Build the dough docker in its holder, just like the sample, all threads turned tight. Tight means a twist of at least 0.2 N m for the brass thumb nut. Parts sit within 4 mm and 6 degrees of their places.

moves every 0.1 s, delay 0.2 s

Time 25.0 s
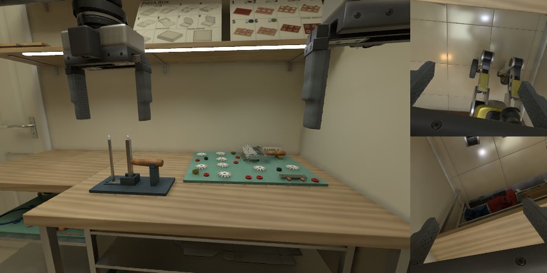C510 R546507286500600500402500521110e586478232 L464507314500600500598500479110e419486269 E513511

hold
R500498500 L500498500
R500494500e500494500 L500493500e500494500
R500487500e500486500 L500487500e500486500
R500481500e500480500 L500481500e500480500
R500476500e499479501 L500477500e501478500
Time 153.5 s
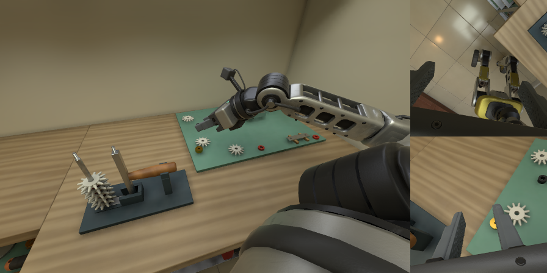C536 R503566349431561538549501587037e605549299 L405494239500600500569500572110e419473176 E454537

R558524513500490500500e502516473
R557523512500490500500e500513481
R553522511501491499500e498510490
R543518509501493499500
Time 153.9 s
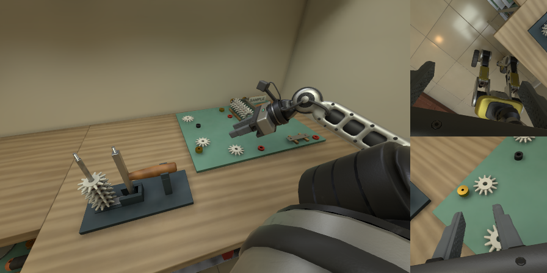C536 R528576356426561528536501593037e609558282 L405494239500600500569500572110e419473176 E454537

R534515507500495499500
R528512505500496499500
R522509504500497500500
R511505503500498500500
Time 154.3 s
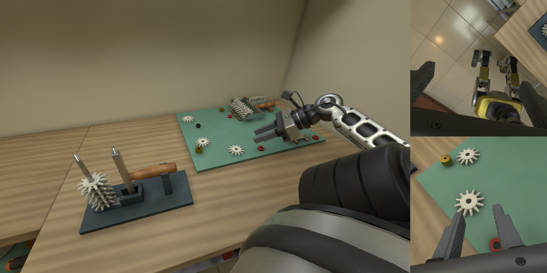C536 R548584360424561521526500596037e608561279 L405494239500600500569500572110e419473176 E454537

R503502501
hold
hold
R500504500
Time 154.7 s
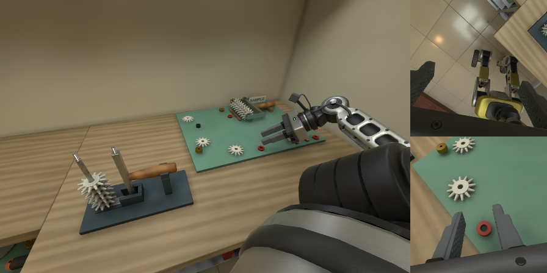C536 R553586361423561518523500597037e608561280 L405494239500600500569500572110e419473176 E454537

R500510500
R500516500e498506499
R500520500e497509499
R500518500e497507499
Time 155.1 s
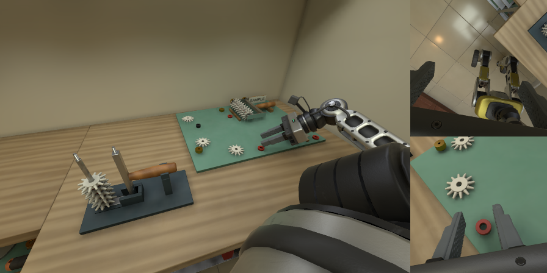C536 R553589361423561518523500597037e608561280 L405494239500600500569500572110e419473176 E454537

R500513500e498504499
R500507500
R500503500
hold
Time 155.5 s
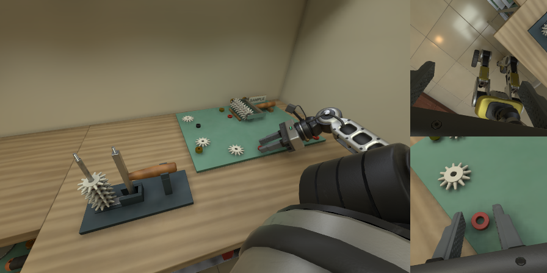C536 R553596361423561518523500597037e607564279 L405494239500600500569500572110e419473176 E454537

hold
R500500500500500500480
hold
hold
hold
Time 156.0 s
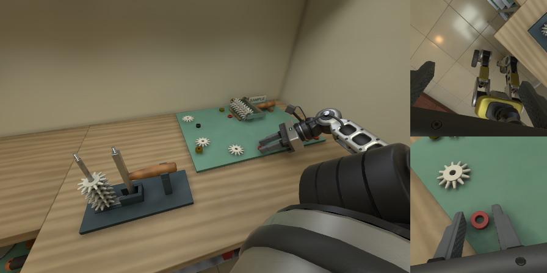C536 R553596361423561518523500597023e607564279 L405494239500600500569500572110e419473176 E454537

R500500500500500500492
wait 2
R499493500
R496485500
R486474498500502499500
R475467497500504500500e503493500
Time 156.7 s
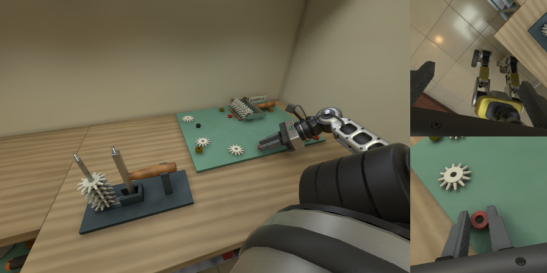C536 R553594361423561518523500597023e607564279 L405494239500600500569500572110e419473176 E454537

R461465496500506500500e503493502
R451466495500508500500e502491508
R444467492500509500500e502487514
R443467491500510501500e501483520
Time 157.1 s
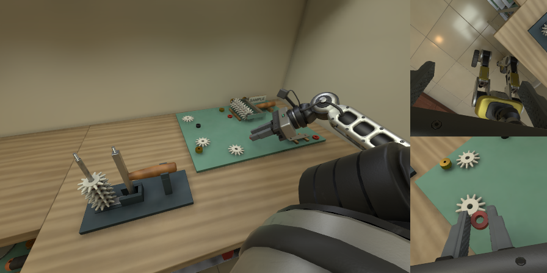C536 R540581359425562523530500595023e608560280 L405494239500600500569500572110e419473176 E454537

R443467490500510501500e498480529
R443467489500511501500e492479538
R443469487500511501500e485476546
R443470486500512501500e478470553
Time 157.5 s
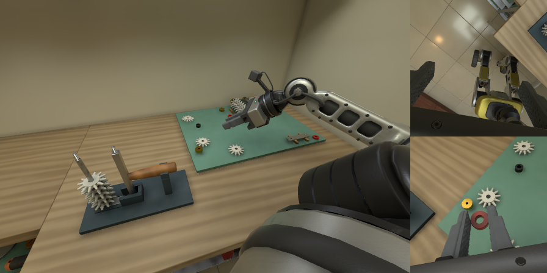C536 R516567355429562534543500590023e608553289 L405494239500600500569500572110e419473176 E454537

R443472483499513500500e468463560
R444473481499513500500e455456561
R446475480500514501500e443450557
R447477477500514501500
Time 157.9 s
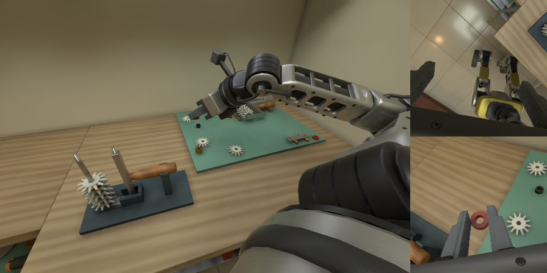C536 R492555348437562546558499581023e599540311 L405494239500600500569500572110e419473176 E454537

R446480472500513501500
R446483468500511500500
R447488463500510500500e410453511
R450492458500510500500e408459497
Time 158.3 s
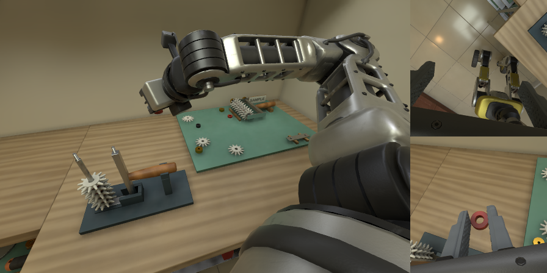C536 R469545338446562557573500569023e570518332 L405494239500600500569500572110e419473176 E454537

R456499452500510501500e410467485
R462506447499510501500e414477476
R471511449500509500500
R479514454500508500500e438489468
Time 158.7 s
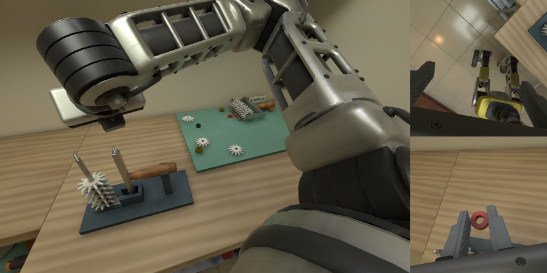C536 R449543319455561565582500557023e532501332 L405494239500600500569500572110e419473176 E454537

R487513466499506500500e459487470
R494509478499504500500e477490479
R498504490
R500502497
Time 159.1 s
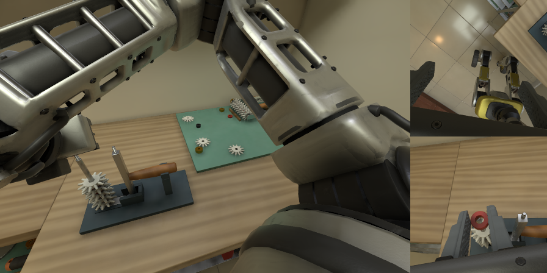C536 R442548302463562569588500547023e506495320 L405494239500600500569500572110e419473176 E454537

R500500499500500500500
R500500500
hold
R498500504
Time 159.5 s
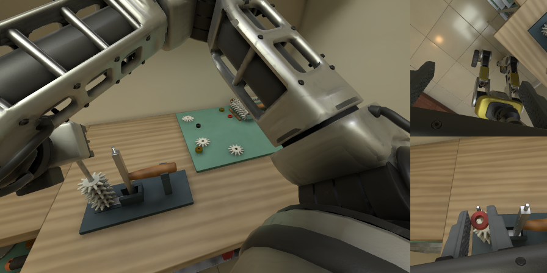C536 R441549300463562570589500546023e503494317 L405494239500600500569500572110e419473176 E454537

R495501508
R494502511
R494502512
R495502509
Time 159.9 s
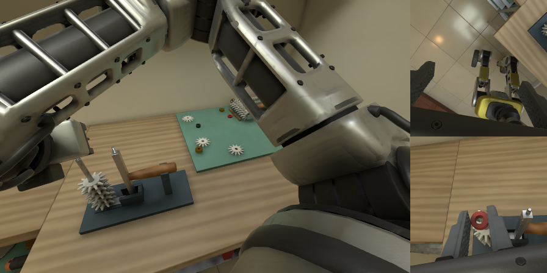C536 R440549303463562570589500546023e504494318 L405494239500600500569500572110e419473176 E454537

R496502505
R498505502
R500510501
R500513500
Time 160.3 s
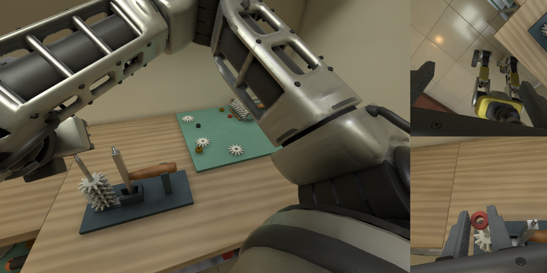C536 R438550306463562570589500546023e504496319 L405494239500600500569500572110e419473176 E454537

R500515500
R500521500
R500527500
R500532500
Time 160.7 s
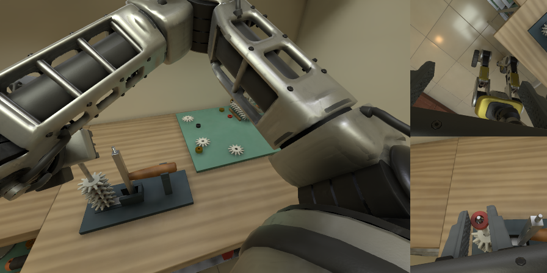C536 R438556306463562570589500546023e503498320 L405494239500600500569500572110e419473176 E454537

R500533499
R500525499e491511498
R500515500
R500506500
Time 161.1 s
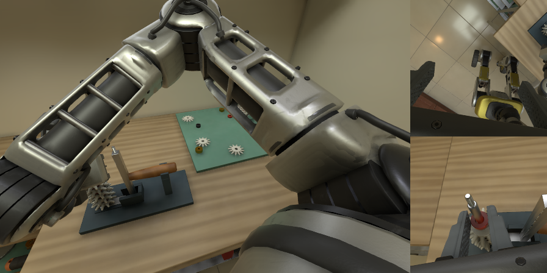C536 R438569306463562570589500547023e498505320 L405494239500600500569500572110e419473176 E454537

R500502500
hold
hold
R500500500500500500510
R500500500500500500509
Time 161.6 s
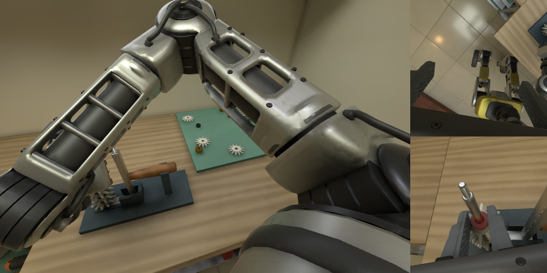C536 R438571306463562570589500547023e497506320 L405494239500600500569500572110e419473176 E454537

hold
hold
R500497500
R500491500
R500480500
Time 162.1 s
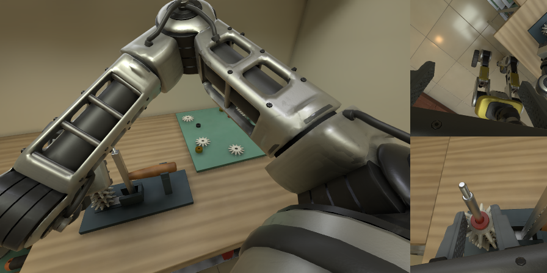C536 R438571306463562570589500547032e497506320 L405494239500600500569500572110e419473176 E454537

R500467500
R503457504500500500521
R508453513500499500500
R514464524500496500500e542483514
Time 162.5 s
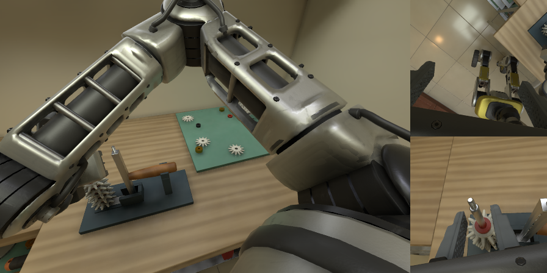C536 R438563306463562569588500547032e500502320 L405494239500600500569500572110e419473176 E454537

R522486538500493500500e554497524
R530505546500492500500e563512529
R534513549500491500500e571521527
R536514548500490500500e576527520
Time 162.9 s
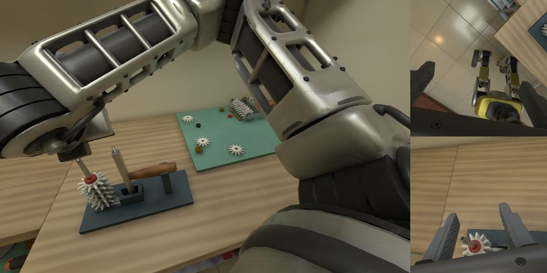C536 R444549316459562567586500551053e517496327 L405494239500600500569500572110e419473177 E454537

R538514546500490500500e580532511
R540516544500490500500e582538501
R543517541500489500500e582542489
R545517538500489500500
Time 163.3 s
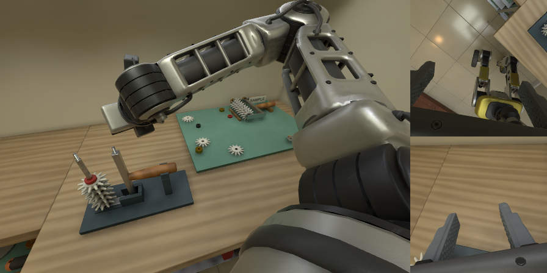C536 R459555336450562561578500563053e549507335 L405494239500600500569500572110e419473176 E454537

R548518534501489500500
R550521530501489500500
R553522525500491500500
R555523520500493500500
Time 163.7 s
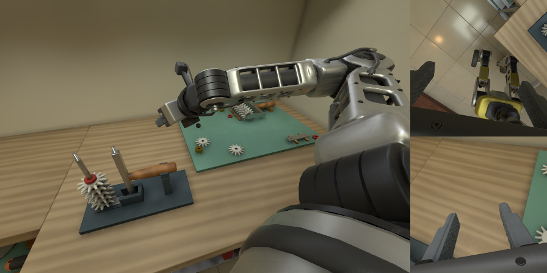C536 R477562352441562552566500575053e582527327 L405494239500600500569500572110e419473176 E454537

R556523514500493500500e535537448
R557525508500492499500e528530448
R557525502501492499500e522524448
R554524497501493500500e517519450
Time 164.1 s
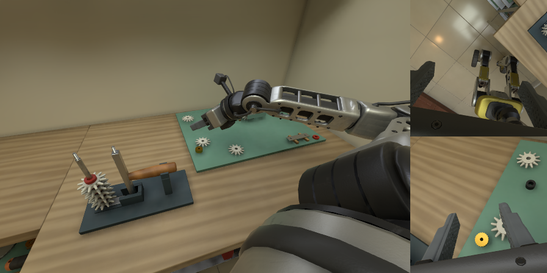C536 R500572361435562544557501582053e601545307 L405494239500600500569500572110e419473176 E454537

R546520493500494500500e511516458
R536516492500495499500e506512468
R525512494
R514507496500498500500
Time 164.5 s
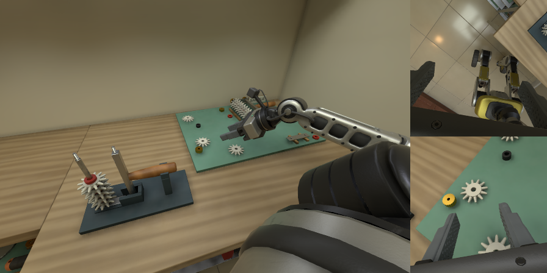C536 R523582360431561538548501588053e609554286 L405494239500600500569500572110e419473176 E454537

R506503498
hold
hold
R500505500
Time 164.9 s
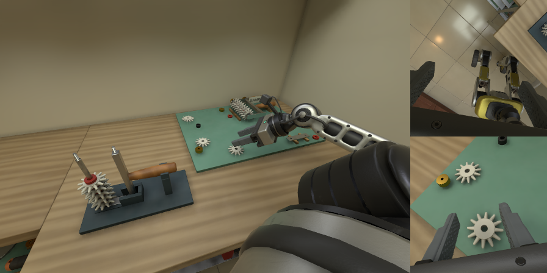C536 R530585359429561535545501589053e610556280 L405494239500600500569500572110e419473176 E454537

R500510500
R500516500
R499520501
R499518501
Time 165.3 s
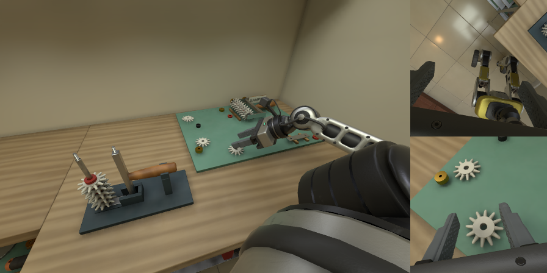C536 R530588358430562535545500589053e610556280 L405494239500600500569500572110e419473176 E454537

R500513500e498506499
R500507499
R500504500
hold
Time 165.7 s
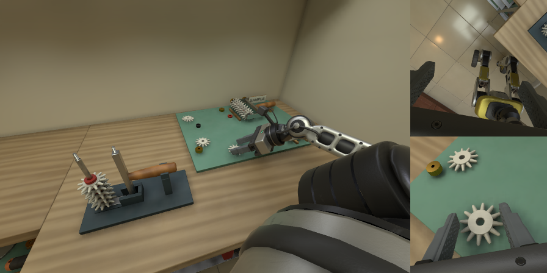C536 R530595359430561535545501589053e609558280 L405494239500600500569500572110e419473176 E454537

hold
hold
R500499500500500500473
hold
R500500500
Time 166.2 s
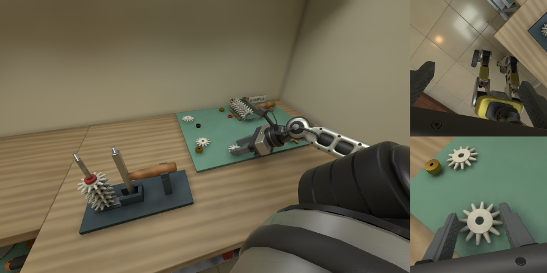C536 R530595359430562535545500589053e609558280 L405494239500600500569500572110e419473176 E454537

hold
hold
R500500500500500500493
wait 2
R500493500
R497485499
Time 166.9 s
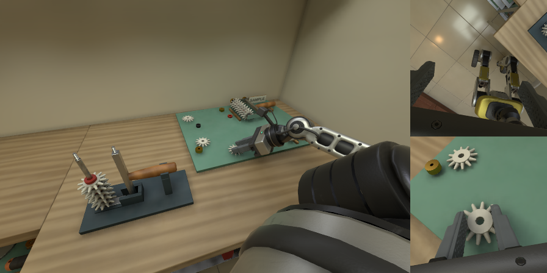C536 R530595359430562535545500589032e609558280 L405494239500600500569500572110e419473176 E454537

R488475498500501499500
R478467496500502500500e501490512
R465463494500504500500e498489522
R455463492500506500500e494486533
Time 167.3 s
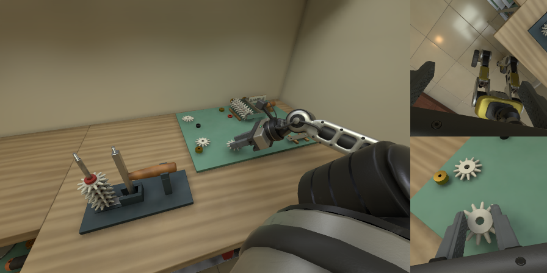C536 R526587358430562536546500589032e610556281 L405494239500600500569500572110e419473176 E454537

R449464490500506500500e488484543
R447464489500506501500e482484549
R447465487500507501500
R448466485500508501500
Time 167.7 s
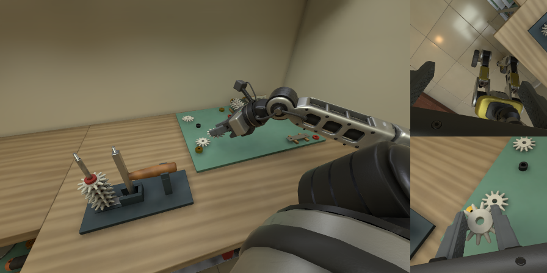C536 R508572354434562542553500585032e607550294 L405494239500600500569500572110e419473176 E454537

R448466483500508500500
R448467481500509500500
R448469478500509501500
R448471475500509501500
